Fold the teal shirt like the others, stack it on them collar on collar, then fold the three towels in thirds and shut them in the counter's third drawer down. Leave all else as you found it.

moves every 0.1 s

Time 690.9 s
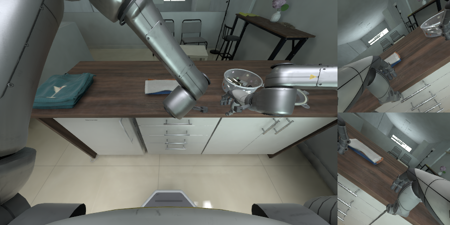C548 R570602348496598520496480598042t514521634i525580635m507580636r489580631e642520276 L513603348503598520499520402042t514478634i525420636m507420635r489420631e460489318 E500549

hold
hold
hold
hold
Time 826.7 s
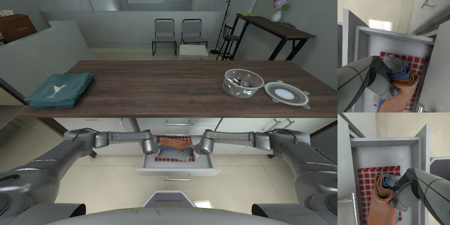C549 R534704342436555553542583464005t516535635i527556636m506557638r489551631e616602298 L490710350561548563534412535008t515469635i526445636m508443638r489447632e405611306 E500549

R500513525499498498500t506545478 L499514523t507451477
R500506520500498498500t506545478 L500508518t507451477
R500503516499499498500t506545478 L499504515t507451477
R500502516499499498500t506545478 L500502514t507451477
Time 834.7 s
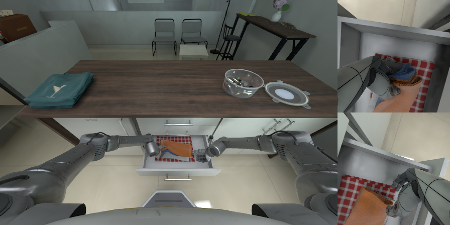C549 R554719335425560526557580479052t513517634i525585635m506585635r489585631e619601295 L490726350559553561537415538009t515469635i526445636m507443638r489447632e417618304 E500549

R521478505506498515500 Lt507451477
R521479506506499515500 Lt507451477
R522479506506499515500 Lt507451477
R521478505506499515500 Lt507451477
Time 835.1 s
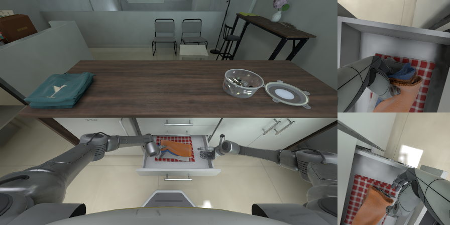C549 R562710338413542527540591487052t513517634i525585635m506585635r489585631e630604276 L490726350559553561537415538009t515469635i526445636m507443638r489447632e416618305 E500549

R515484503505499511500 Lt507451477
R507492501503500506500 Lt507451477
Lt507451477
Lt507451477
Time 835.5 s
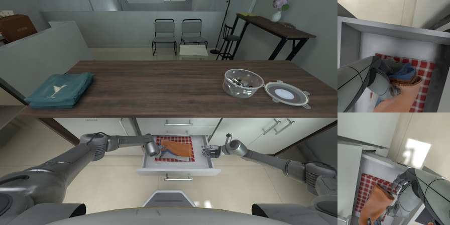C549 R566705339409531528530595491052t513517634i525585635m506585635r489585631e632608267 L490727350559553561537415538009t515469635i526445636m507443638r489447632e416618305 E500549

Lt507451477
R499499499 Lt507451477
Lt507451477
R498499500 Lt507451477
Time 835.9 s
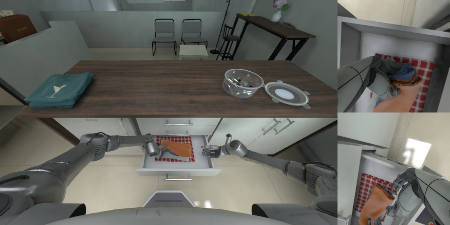C549 R566705339409531528530595491052t513517634i525585635m506585635r489585631e632608267 L490726350559553561537415538009t515469635i526445636m507443638r489447632e416618305 E500549

Lt507451477
Lt507451477
Lt507451477
Lt507451477
Lt506454479i492525487m498517490r500505497
Lt503469489i497509496m499504495r499495499
Lt500496498i500487501m500486498r499482501
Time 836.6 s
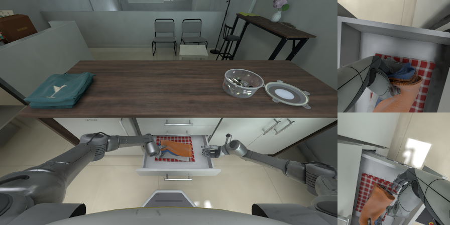C549 R566705339409531528530595491052t513517634i525585635m506585635r489585631e632608267 L490726350559553561537415538011t515468635i526442637m507440638r489443631e416618305 E500549

Lt498512499i499478499m500480498r500471501
Lt498515499i499477498m499484498r500477499
Lt498515499i498481497m499484498r500489499
Lt499505500i499492499m500493499r500498499
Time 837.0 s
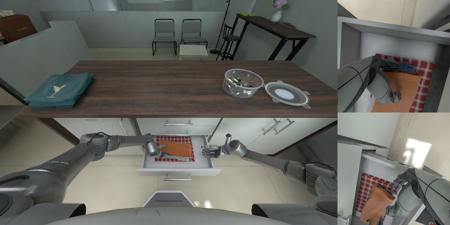C549 R566705339409531528530595491052t513517634i525585635m506585635r489585631e632608267 L490726350559554561538416538048t513482634i525416635m506418635r489417631e417618305 E500549

Lt500500501i500499500m500497500
L499498499t500498501i500503501
Lt500498500m500501501
hold
L499498499
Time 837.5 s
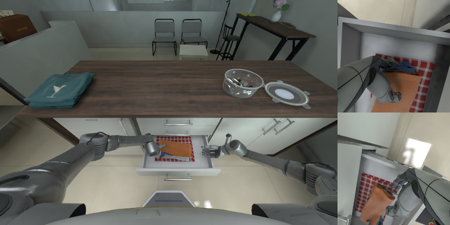C549 R566705339409531528530595491052t513517634i525585635m506585635r489585631e632608267 L490726350559554561538416538046t514480634i525418635m506418636r489418631e416618305 E500549

hold
hold
L499498499
Le502497504
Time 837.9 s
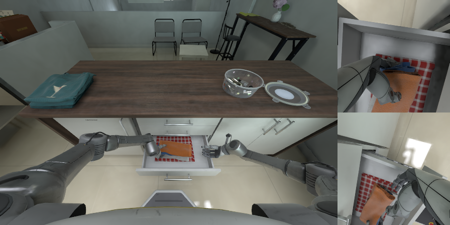C549 R566705339409531528530595491052t513517634i525585635m506585635r489585631e632608267 L489726350559554561537416538045t514480634i524418635m506419636r489418631e416618305 E500549

L499498499
hold
L498498499499499500500
L495498498499497501500
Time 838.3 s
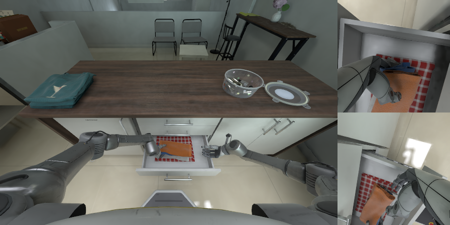C549 R566705339409531528530595491052t513517634i525585635m506585635r489585631e631608267 L489725350558554561537416539045t514480634i524418635m506418636r489418631e416617306 E500549

L492498498499495501500
L491499497498494501500
L491498498498494501500
L492498497498495502500
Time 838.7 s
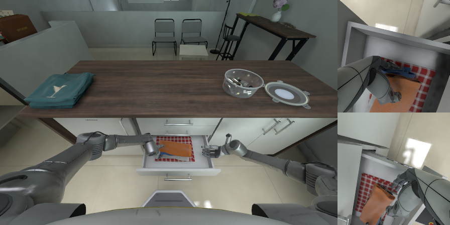C549 R566705339409531528530595491052t513517634i525585635m506585635r489585631e632608267 L485725349552557564535418544045t514480634i524418635m506418636r489418631e414617305 E500549

L492499497498495502500
L491499497498494501500
L491498498499494501500
L491498498499494501500
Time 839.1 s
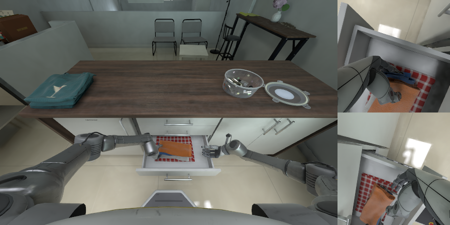C549 R566705339409531528530595491052t513517634i525585635m506585635r489585631e632608267 L482725349545559567533420549045t514480634i524418635m506418636r489418631e412617304 E500549

L492499497498495501500
L491499497498495502500
L491499498498494502500
L490499497497493501500
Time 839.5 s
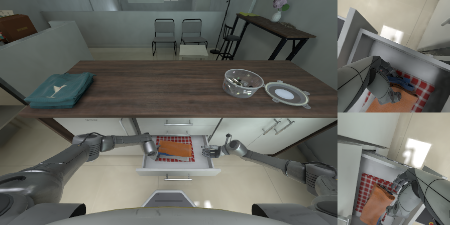C549 R566705339409531528530595491052t513517634i525585635m506585635r489585631e632608267 L477725348538563568531422555045t514480634i524418635m506419636r489418631e411617303 E500549

L490498496497493501500
L490498496497494501500
L490499497496494502500
L489499497496493502500
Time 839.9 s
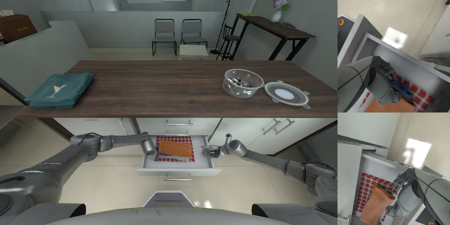C549 R566705339409531528530595491052t513517634i525585635m506585635r489585631e632608267 L474725347531567568527425561045t514480634i524418635m506419636r489418631e409617303 E500549

L489499497497493501500
L489499496497493501500
L489499496496493502500
L490498496496493502500
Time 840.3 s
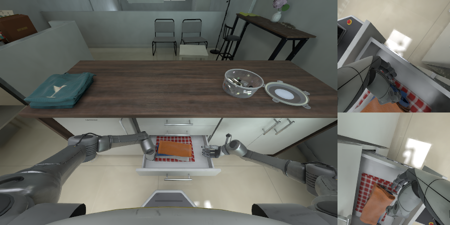C549 R566705339409531528530595491052t513517634i525585635m506585635r489585631e632608267 L468725345521571567522430568045t514480634i524418635m506419636r489418631e407616302 E500549

L491499497497494501500
hold
L497500499499499500500
L499499499
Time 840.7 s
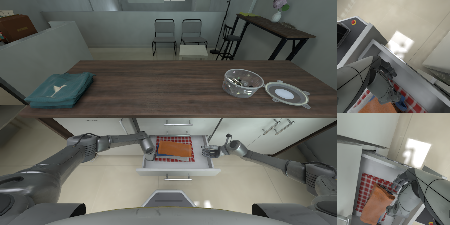C549 R566705339409531528530595491052t513517634i525585635m506585635r489585631e632608267 L466725345518573566519432571045t514480634i524418635m506419636r489418631e407616302 E500549

hold
R503499499 L499496499501500500500
R513499498 L498488497502498500500
R522500497500501501500 L497480496502496500500
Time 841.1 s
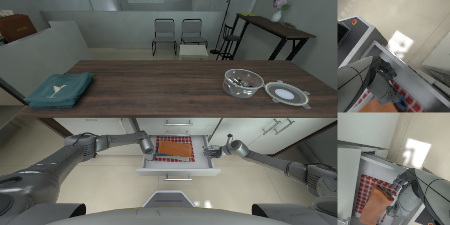C549 R568705338409531528530595491052t513517634i525585635m506585635r489585631e632608266 L466723344517572567519431570045t514480634i524418635m506419636r489418631e405615302 E500549

R526500497501502502500 L497476495503495499500
R527501496 L496476495503495499500
R526500497501501501500 L496477495503496499500
R526500497501502501500 L496477496503496500500
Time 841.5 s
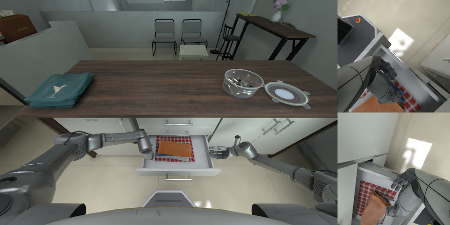C549 R581706338409529530527596491052t513517634i525585635m506585635r489585631e633609261 L464712342513569571513428568045t514480634i524418635m506419636r489418631e398612302 E500549

R526500497500502501500 L497476496502495500500e490490502
R527500497500502501500 L497476496503495500500e490490502
R527501497501502501500 L496476495503495499500e489491501
R523503497501501501500 L495477494503497499500
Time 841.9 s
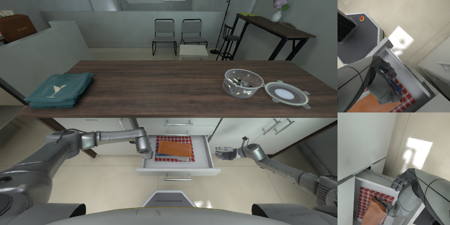C549 R593706336409527533526596491052t513517634i525585635m506585635r489585631e634609257 L462701340508566574507425566045t514480634i524418635m506419636r489418631e393607302 E500549

R515506497501501501500 L490478493503500499500
R507511496501501502500 L487480492503504499500
R504514495501501502500 L484481492503506500500
R504514496 L484480492503506500500
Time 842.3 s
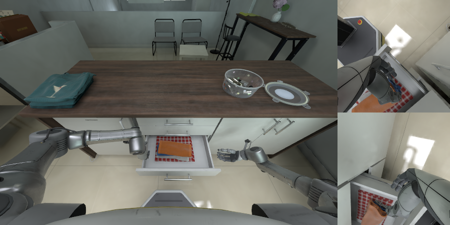C549 R597711335409524534523597492052t513517634i525585635m506585635r489585631e631614256 L457693338513563577511422562045t514480634i524418635m506419636r489418631e385602300 E500549

R505513496501502501500 L484480492503505499500
R504513496 L484480492503506499500
R504514496500501502500 L484480492503506499500
R505513497501501502500 L484480492503506499500
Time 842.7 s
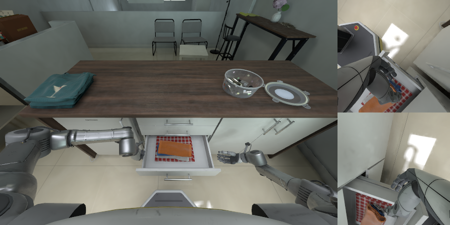C549 R599717334409521535520598492052t513517634i525585635m506585635r489585631e626619257 L451684334521560578514420558045t514480634i524418635m506419636r489418631e376595297 E500549

R504513496 L484480492503506500500
R504514495501501501500 L484480492503506500500e482478493
R505514496500502502500 L485480492503505499500e483477493
R505514497 L485480492503505499500
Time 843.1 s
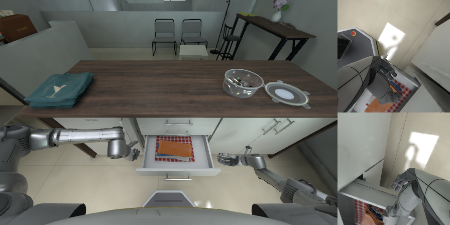C549 R601723332409519537517598493052t513517634i525585635m506585635r489585631e618625259 L446676332527557578518418554045t514480634i524418635m506419636r489418631e368586293 E500549

R505514497501501501500 L485480492503506499500
R503512497501501501500 L486483493502505499500
R501507497 L492490495501503500500
hold
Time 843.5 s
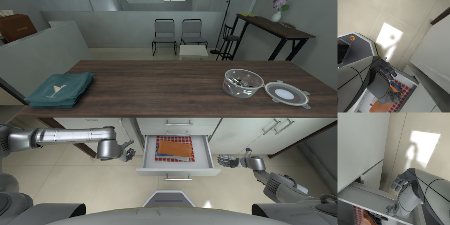C549 R603728332409517538515599493052t513517634i525585635m506585635r489585631e609630265 L441670329532554578521416550045t514480634i524418635m506419636r489418631e362578289 E500549

hold
L500499500
hold
hold
L499500500
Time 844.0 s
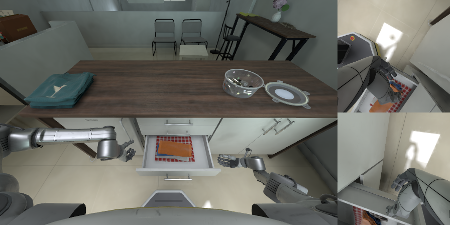C549 R602728332409517538516599493052t513517634i525585635m506585635r489585631e609630265 L441670329532554578521416550045t514480634i524418635m506419636r489418631e362578289 E500549

hold
hold
L516503500499499500500t500501500m500499500r500499500
L533507502497497501500t499504500i500496500m500496500r500496500
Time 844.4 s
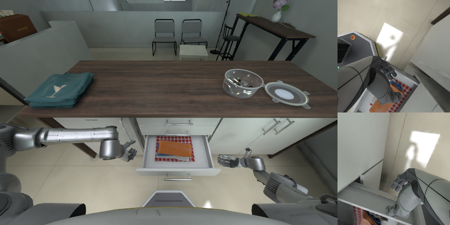C549 R603728332409517538516599493052t513517634i525585635m506585635r489585631e609630265 L445671330532555577521417551046t513480634i524418635m506418636r489417631e364580290 E500549

L542509503496497501500t499507500i500493500m500493500r500493500e534529528
L542509502496497501500e537526528
L542509501496496501500
L541509501496496501500
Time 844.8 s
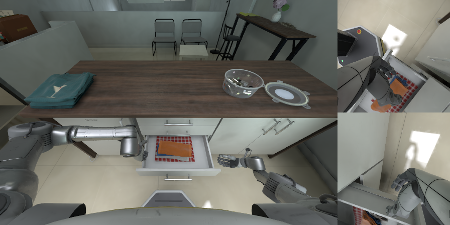C549 R602728331409517538516599493052t513517634i525585635m506585635r489585631e608630265 L462676330526560575520420557059t512487634i524411635m506412636r489411631e378592301 E500549

R500498499 L541509502496497501500
L541509503496497501500
L541509503496497501500e542519517
L540509502496497501500e542516516
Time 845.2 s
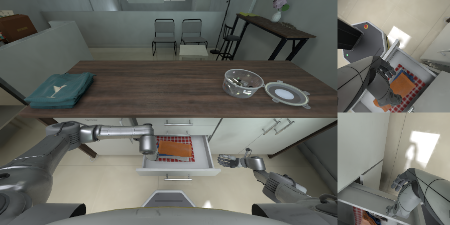C549 R602728331409517538516599493052t513517634i525585635m506585635r489585631e608630265 L480680332522565573518424563059t512487634i524411635m506411636r489411631e395602308 E500549

L540509502496496501500
L540509502496496501500
L540509501496497501500
L540509502496497501500
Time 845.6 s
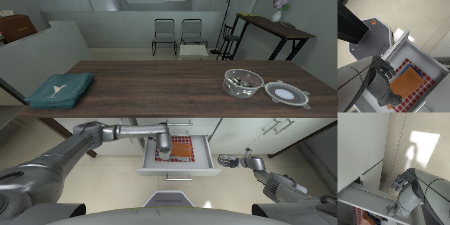C549 R602728331409517538516599493052t513517634i525585635m506585635r489585631e608630265 L497685333516570569516429568059t512487634i524411635m506411636r489411631e413608312 E500549

L540509502496497501500
L539510502497497500500
L533513502497497500500
L526517503498497500500
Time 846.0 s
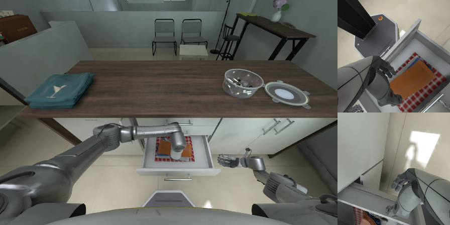C549 R602728331409517538516599493052t513517634i525585635m506585635r489585631e608630265 L511689334513574567514432572059t512487634i524411635m506411636r489411631e431613313 E500549

L522519502498497500500
L522520502498497500500
L522520502498497500500
L522519502498497499500
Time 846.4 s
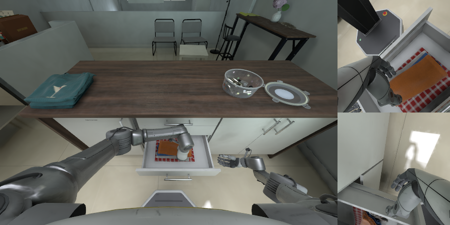C549 R602728331409517538516599493052t513517634i525585635m506585635r489585631e608630265 L521699335508576564511435575059t512487634i524411635m506411636r489411631e444617310 E500549

L522519502498497499500
L521519502498497500500
L513517501
L505513500
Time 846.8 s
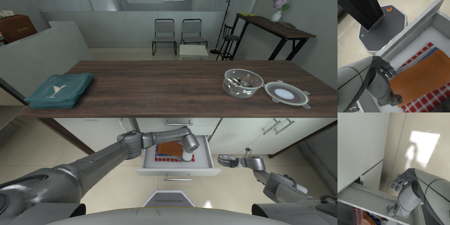C549 R602728331409517538516599493052t513517634i525585635m506585635r489585631e608630265 L528707336506578563508437577059t512487634i524411635m506411636r489411631e456619307 E500549

L500512500
L501512500
L501512499
L501512499e510499498
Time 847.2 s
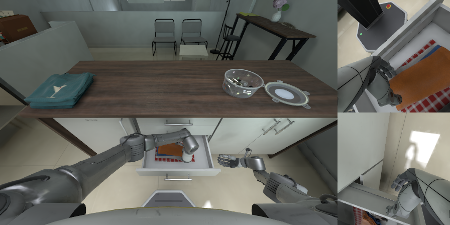C549 R602728331409517538516599493052t513517634i525585635m506585635r489585631e608630265 L529713336506578563508437577059t512487634i524411635m506411636r489411631e459620304 E500549

L500512499e511498499
L500511500e510498499
L500506500
hold
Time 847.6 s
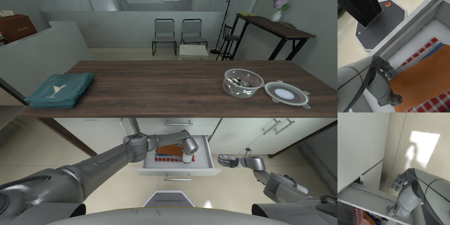C549 R602728331409517538516599493052t513517634i525585635m506585635r489585631e608630265 L530717336506577563508437577059t512487634i524411635m506411636r489411631e462619304 E500549

hold
hold
L500504499500499500500
L502509498
L502510497500499500500
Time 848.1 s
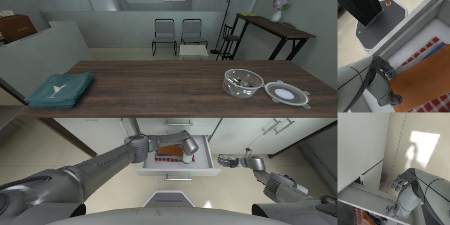C549 R602728331409517538516599493052t513517634i525585635m506585635r489585631e608630265 L530719336506578563508437577059t512487634i524411635m506411636r489411631e464620303 E500549

L502510498
L502510498500499499500
L502510499
L501507501
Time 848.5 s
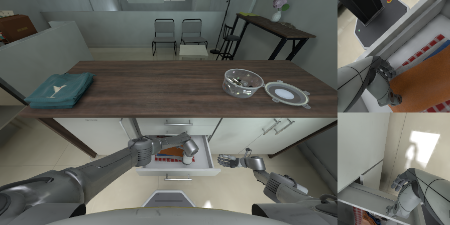C549 R602728331409517538516599493052t513517634i525585635m506585635r489585631e608630265 L531724336505578563506437577059t512487634i524411635m506411636r489411631e469620300 E500549

L500504504
L500503506
L500502506
L499501505501500500500
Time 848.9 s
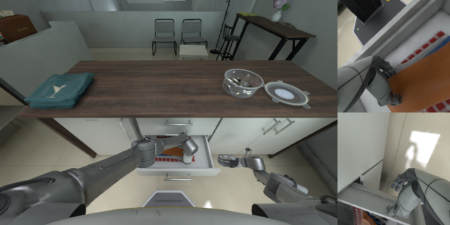C549 R602728332409517538516599493052t513517634i525585635m506585635r489585631e608630265 L531726338505578563506437577059t512487634i524411635m506411636r489411631e472620299 E500549

L499499504
L499499504501500500500
L499499505502500500500
L499499505
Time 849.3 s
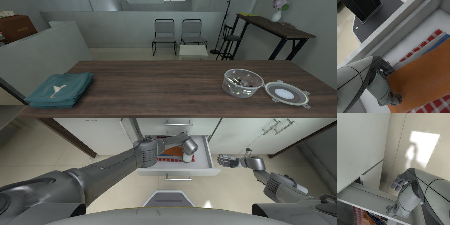C549 R602728332409517538516599493052t513517634i525585635m506585635r489585631e608630265 L531726340505577564506436577059t512487634i524411635m506411636r489411631e474619299 E500549

L499499505502500500500
L499499504
L499499504
L500498502501500500500
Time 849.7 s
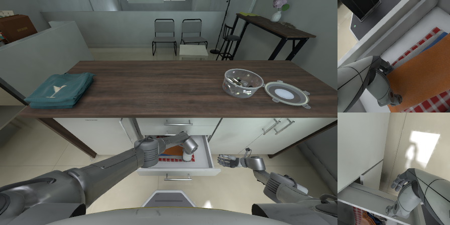C549 R602728332409517538516599493052t513517634i525585635m506585635r489585631e608630265 L531726343505576565506435575059t512487634i524411635m506411636r489411631e476618299 E500549

hold
hold
Li501501500
hold
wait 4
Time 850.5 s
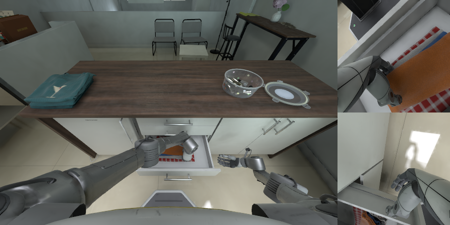C549 R602728332409517538516599493052t513517634i525585635m506585635r489585631e608630265 L532726343505575566506434575060t512487634i525411635m506411636r489411631e476618299 E500549

L499499498502500499500t500498500i500502500m500502500r500502500
L499499497504500499500t501495500i499505500m500506500r500505500
L498500497505500499500t501492500i499509500m500509500r500508500
L498500497506500500500t502490500i500511500m500511500r500510500
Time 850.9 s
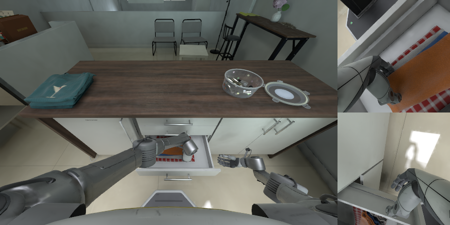C549 R602728332409517538516599493052t513517634i525585635m506585635r489585631e608630265 L531726343505571570506430571047t513481634i525418635m506419636r489417631e473619299 E500549

L499500496505500500500t502489500i500511500m500506500r500511500
L499499495505500499500i500505500m500506499r500505500
L499499496505500499500t500497500i500504500m500505500r500504500
L499500497505500500500t500501500i500501500m500501500r500503500
